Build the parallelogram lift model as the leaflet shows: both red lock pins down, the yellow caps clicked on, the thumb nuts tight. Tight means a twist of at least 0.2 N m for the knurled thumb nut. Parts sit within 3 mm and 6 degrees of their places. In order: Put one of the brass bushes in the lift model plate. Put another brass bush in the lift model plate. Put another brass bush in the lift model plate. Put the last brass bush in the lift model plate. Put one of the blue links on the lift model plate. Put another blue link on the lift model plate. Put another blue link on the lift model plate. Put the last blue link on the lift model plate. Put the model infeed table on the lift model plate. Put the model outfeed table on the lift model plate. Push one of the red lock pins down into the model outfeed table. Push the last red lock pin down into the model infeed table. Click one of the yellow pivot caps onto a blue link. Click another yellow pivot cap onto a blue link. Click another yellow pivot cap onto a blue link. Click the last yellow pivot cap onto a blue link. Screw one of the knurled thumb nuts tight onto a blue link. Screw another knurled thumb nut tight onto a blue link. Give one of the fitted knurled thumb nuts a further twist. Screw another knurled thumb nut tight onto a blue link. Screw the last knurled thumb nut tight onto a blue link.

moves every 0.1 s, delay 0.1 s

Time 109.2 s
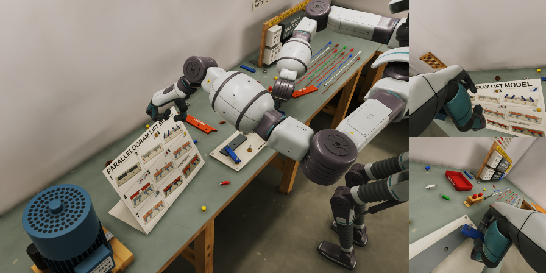C542 R587759578500600501527499596009t524537633i527577635m509556578e634659638 L467688474500600500600500501021t524471633i525412635m509446592e580657400

R500501501
hold
R500500500
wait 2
R501502499501501500500
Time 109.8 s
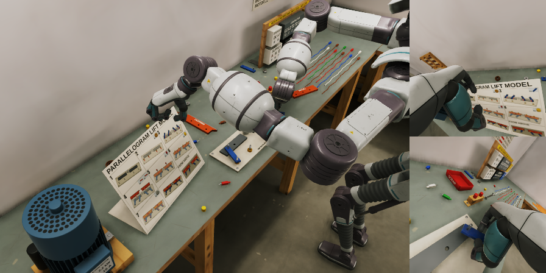C542 R587760578500600500527500596009t524537633i527577635m509556578e634659638 L467688474500600500600500501021t524471633i525412635m509446592e580657400

R501505498502501499500
R501506498502501499500
R500506499
R500508500
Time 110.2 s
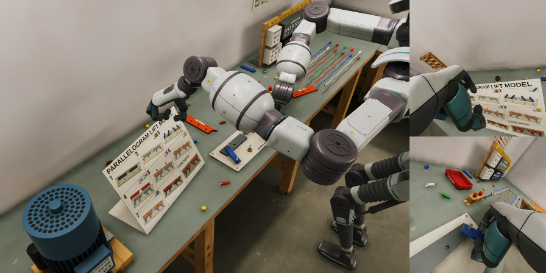C542 R587762578501600502528497596009t524537633i527577635m509556578e632661636 L467688474500600500600500501021t524471633i525412635m509446592e580657400

R501510500
R501512500
R500512500
R499509500
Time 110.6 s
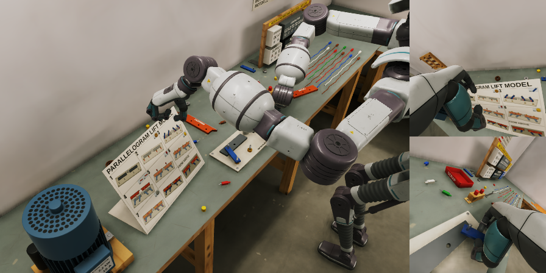C542 R587766578501600502528497596009t524537633i527577635m509556578e632663636 L467688474500600500600500501021t524471633i525412635m509446592e580657400

R500506500t501503499
R500503500t500501500i500499500
Rt500499500i500501500
hold
Rt500499500i500501500
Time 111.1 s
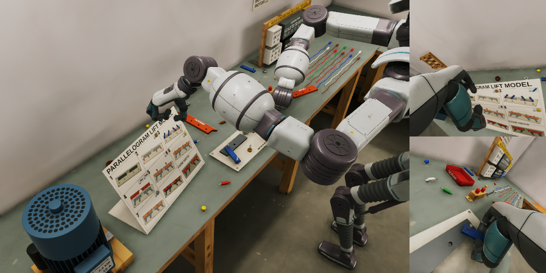C542 R587768578501600502528497596010t524536633i527578636m509556578e632665635 L467688474500600500600500501021t524471633i525413635m509446592e580657400

Rt500499500i500501500
Rt500496500i499503500
Rt501493500i499508500m500499504
Rt501495500m500498508
Rt500499500i499504500m500498509
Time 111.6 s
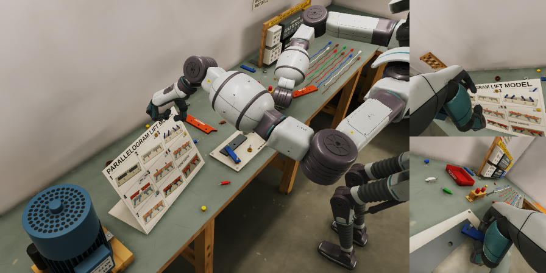C542 R587768578501600502528497596018t524530633i526583636m509555580e632665635 L467688474500600500600500501021t524471633i525413635m509446592e580657400

Rt500501500m500499509
Rm500501507
hold
hold
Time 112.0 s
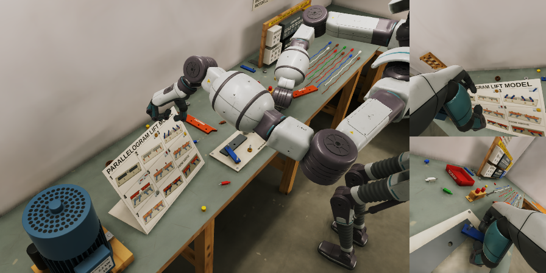C542 R587768578501600502528497596019t524530633i525586635m509554590e632665635 L467688474500600500600500501021t524471633i525413635m509446592e580657400

R500491500t500499500i500502500m500500501
R500482500
R499474502
R497474506500501500500t500499500
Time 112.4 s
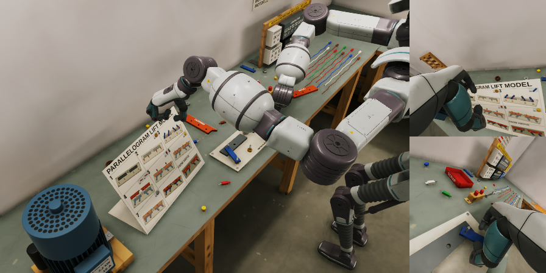C542 R587764578500600502528498596021t524530633i525587636m509554593e632663636 L467688474500600500600500501021t524471633i525412635m509446592e580657400

R490480519500504500500
R483488533500507500500
R476494546500509500500
R472497553499510500500
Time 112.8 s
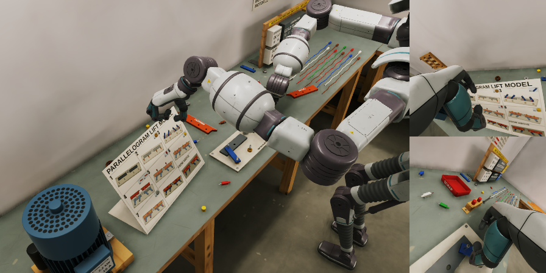C542 R583756585500600503533497594021t524529633i525588636m509554593e635657640 L467688473500600500600500501021t524471633i525413635m509446592e580657400

R471499557499511500500
R472499557500511501500
R473500558500511501500
R475500559500511501500
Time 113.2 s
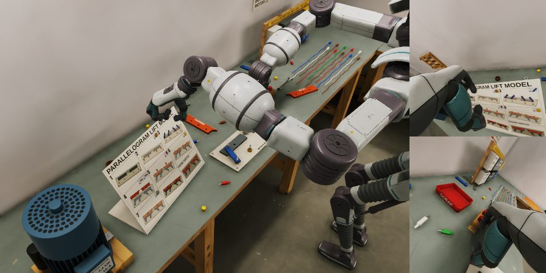C542 R571755611501600501549499587021t524529633i525588636m509554593e640657646 L467688474500600500600500501021t524471633i525413635m509446592e580657400

R479500560500510501500e507501508
R482500561500510501500e507499507
R486500563500509501500e508501508
R490500563501506501500
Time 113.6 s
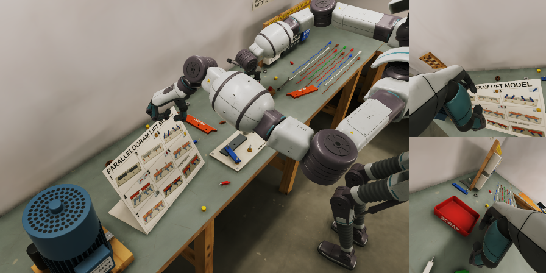C542 R563756636501600499562500578021t524529633i525588636m509554593e643658650 L467688474500600500600500501021t524471633i525413635m509446592e580657400

R495500563501503501500
R499499563
R504500564
R507500563
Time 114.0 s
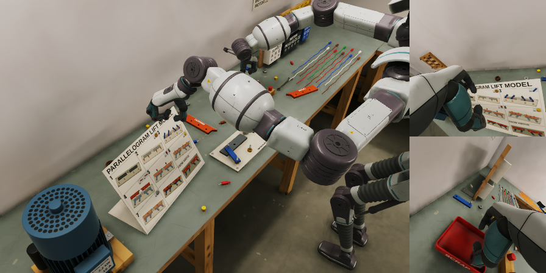C542 R561756663501600499566500576021t524529633i525588636m509554593e647659654 L467688474500600500600500501021t524471633i525413635m509446592e580657400

R509501563
R510501562
R511504562
R511508558
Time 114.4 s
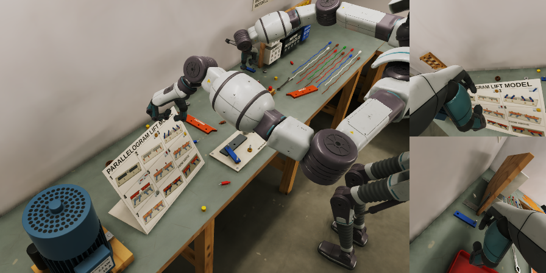C542 R566756689501600499566500575021t524529633i525588636m509554593e653661659 L467688474500600500600500501021t524471633i525412635m509446592e580657400

R509516548
R506520535
R503519518
R500516506
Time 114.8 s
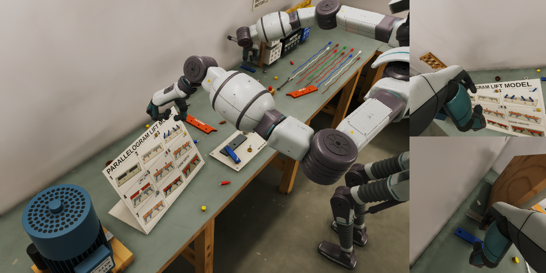C542 R569762707501600499566500575021t524529633i525588636m509554593e655666660 L467688474500600500600500501021t524471633i525412635m509446592e580657400

R499510500
R500506499
R500503499
hold
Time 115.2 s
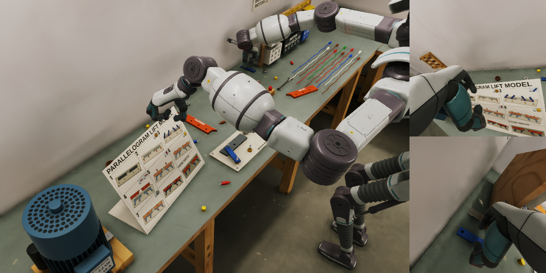C542 R569766708501600500566500576021t524529633i525588636m509554593e654669659 L467688474500600500600500501021t524471633i525413635m509446592e580657400

hold
hold
R501508501
R501515501
R501519501
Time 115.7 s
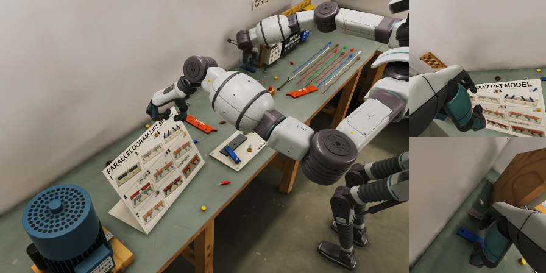C542 R569767708500600500565500576021t524529633i525588636m509554593e654670659 L467688474500600500600500501021t524471633i525413635m509446592e580657400

R500514501
R500511499
R499507499
R499503500
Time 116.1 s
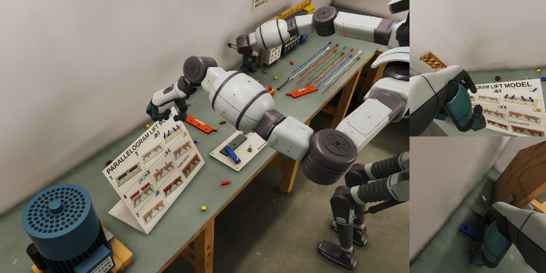C542 R570774708501600499565500576021t524529633i525588636m509554593e653674658 L467688474500600500600500501021t524471633i525412635m509446592e580657400

hold
hold
Rt500503500i500497500
R500502500t500505500i500495500
hold
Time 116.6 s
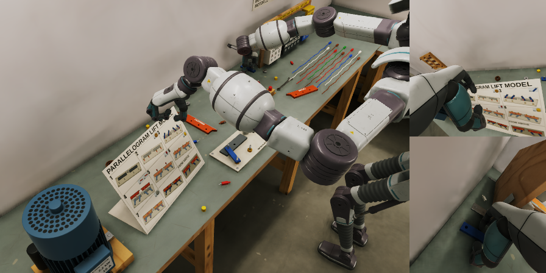C542 R570774708501600500566500575020t524530633i525586635m509554593e653675657 L467688474500600500600500501021t524471633i525413635m509446592e580657400

Ri500496500
Ri500496501
Rt500501500i500496501
Rt500502500i500496501
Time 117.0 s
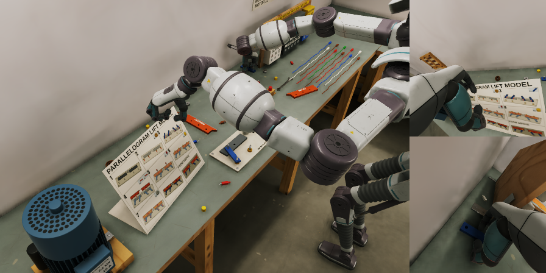C542 R570774708501600500566500576013t524534633i526581635m509554593e653675657 L467688474500600500600500501021t524471633i525412635m509446592e580657400

Rt500503500i500495500
Rt500503500
Rt500499500i500500501
Rt500501499i500499499m500500499
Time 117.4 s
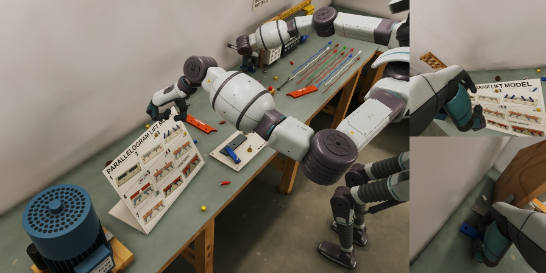C542 R570774708501600500566500576009t524536634i526577635m509554593e653675657 L467688474500600500600500501021t524471633i525413635m509446592e580657400

Rt501503498i501497498m500499496
hold
Rt501504499m500500496
Ri500497500m500500496
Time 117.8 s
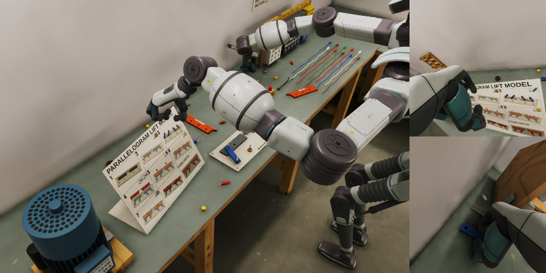C542 R570775708501600500566500576008t524536632i527577634m509554589e653675657 L467688474500600500600500501021t524471633i525412635m509446592e580657400

Rm500500496
Rt500503499m500500496
R500499500
R500495500t500504499i501496499m500500496
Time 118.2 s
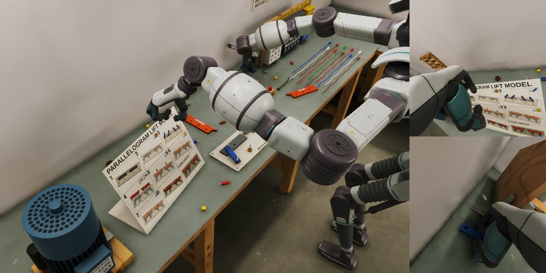C542 R570774708501600500565500576008t524537633i526577635m509554584e653675657 L467688474500600500600500501021t524471633i525412635m509446592e580657400

R500490500500498500500
R500483499500495500500m500500497
R499476494500490500500m500501498
R499468486499485500500
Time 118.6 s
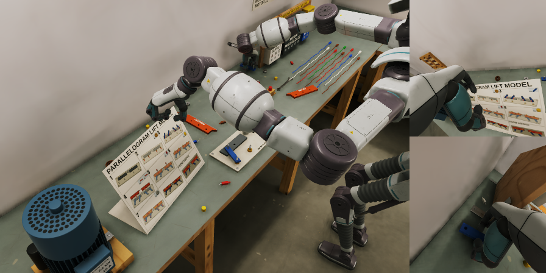C542 R569770708501600500562500579008t524537633i527577635m509554580e655672659 L467688474500600500600500501021t524471633i525413635m509446592e580657400

R497466473499479500500e520460518
R496470459500475500500m500501499e519460515
R494480447500473500500e516469511
R493489441499473499500
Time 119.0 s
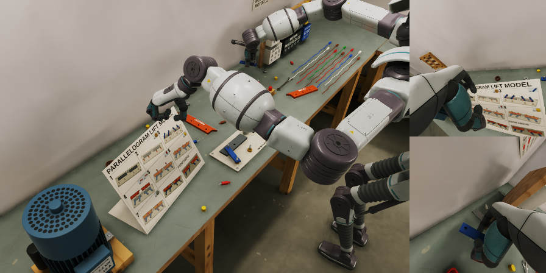C542 R567757695500600501534499594009t524537633i527577635m509555579e663657666 L468688474500600500600500501021t524471633i525413635m509446592e580657400

R493496440499472499500
R491498440499472500500
R492500440499472500500
R492500439499472500500
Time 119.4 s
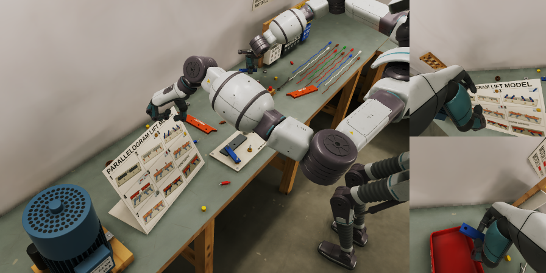C542 R564755670501600501495499600009t524537633i527577635m509556579e666649668 L467688474500600500600500501021t524471633i525413635m509446592e580657400

R493501439499472500500
R492501439499472500500e494492495
R492500440499472500500e493491494
R492500440499472500500e491495493
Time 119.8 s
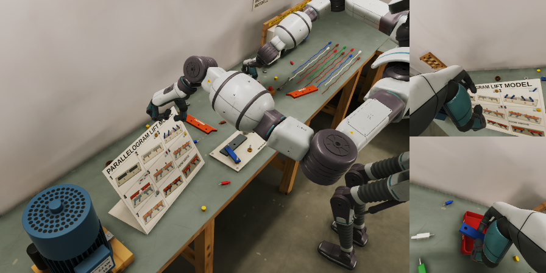C542 R560754645500600502455499589009t524537633i527577635m509556579e664646667 L467688474500600500600500501021t524471633i525413635m509446592e580657400

R492501440499472500500e491496493
R492501439498472500500e488498491
R491500440499472500500e487498490
R492501440499472500500e486500489
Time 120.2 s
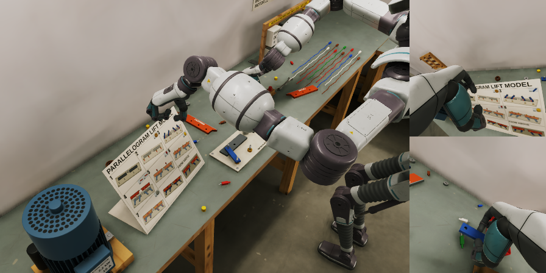C542 R557755620500600501424499565009t524537633i527577635m509556579e660643663 L467688474500600500600500501021t524471633i525413635m509446592e580657400

R491499440499472500500e485496487
R492500440499472500500e483497485
R492501439499471500500e483505486
R491502438498471500500e489525494
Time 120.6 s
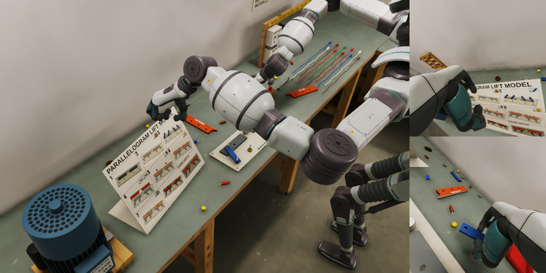C542 R554754595500600502404500529009t524537633i527577635m509556579e653642657 L467688474500600500600500501021t524471633i525412635m509446592e580657400

R490500439498472501500e490533495
R491500440498472501500e485520488
R492501440499472500500
R490500440499472500500
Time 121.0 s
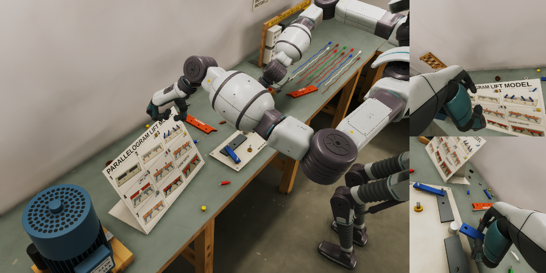C542 R550755570500600501401500489009t524537633i527577635m509556579e647650653 L467688474500600500600500501021t524471633i525413635m509446592e580657400

R490500439499476500500e475510472
R491502440499482501500e476518472
R492505446499490501500e477517471
R493505455499496501500e480517473
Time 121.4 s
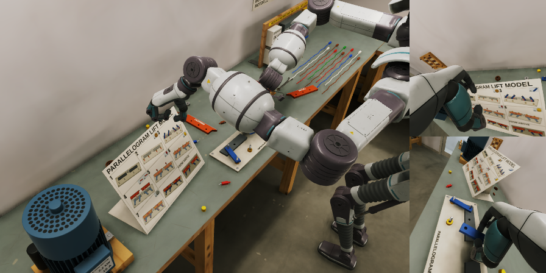C542 R547755545500600501409500458009t524537633i527577635m509556579e636652641 L467688474500600500600500501021t524471633i525412635m509446592e580657400

R495507468499499500500e489525485
R498509481e496528494
R499508493e499521498
R500505498
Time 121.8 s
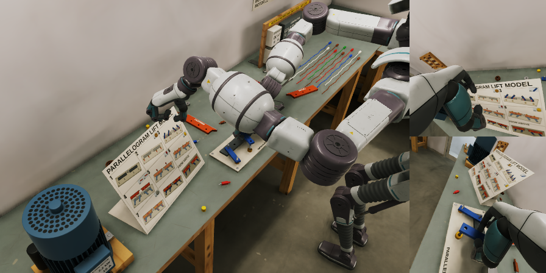C542 R545758533500600501410500457009t524537633i527577635m509556579e630660633 L467688473500600500600500501021t524471633i525413635m509446592e580657400

R500504500
hold
hold
hold
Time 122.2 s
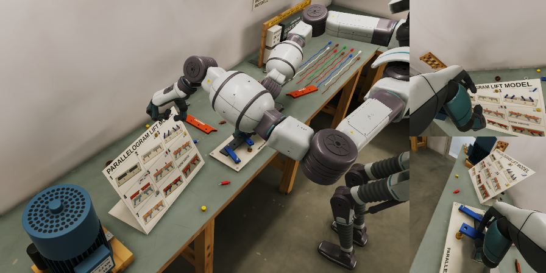C542 R545760533500600500410500457009t524537633i527577635m509556579e630663633 L467688474500600500600500501021t524471633i525413635m509446592e580657400

hold
R501503501500501501500
R501506501
R501507500
R500506500t502504499i500496499
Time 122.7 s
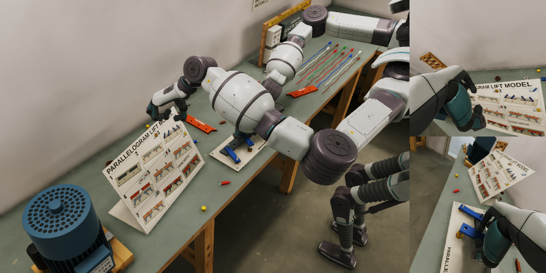C542 R545761533499600500409499458009t524537633i527577635m509556579e631665633 L467688474500600500600500501021t524471633i525413635m509446592e580657400

R500507500
R500509500
R500511500e501514500
R500512499e502519500
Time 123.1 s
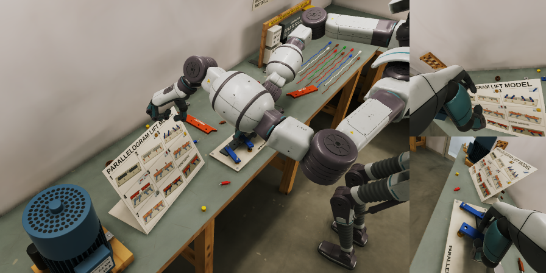C542 R545764533499600500409499458009t525536633i526576635m509556579e631667633 L467688474500600500600500501021t524471633i525413635m509446592e580657400

R500510499e503520501
R500508500t500503499i500497499e504517502
Rt500501500i500499500e503512502
Rt500499500i500500501
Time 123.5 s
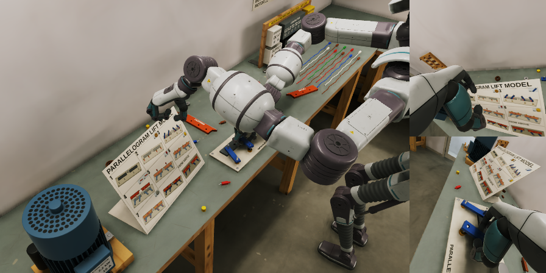C542 R545768533499600500409499458009t525536633i526576635m509556579e632674634 L468688474500600500600500501021t524471633i525413635m509446592e580657400

Ri500501500
Rt500499500i500501500 L500500500
Rt500498500i500501499
Rt500496500i499503500
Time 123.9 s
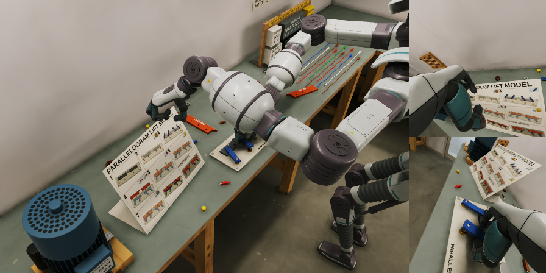C542 R545768533499600500409499458011t525535633i526578635m509556579e632675634 L467688474500600500600500501021t524471633i525412635m509446592e580657400

Rt500493500i499509500m500499504
Rt500496500i499508500m500500507
Rt499499500i499505500m500500507
Ri500501500m500500508
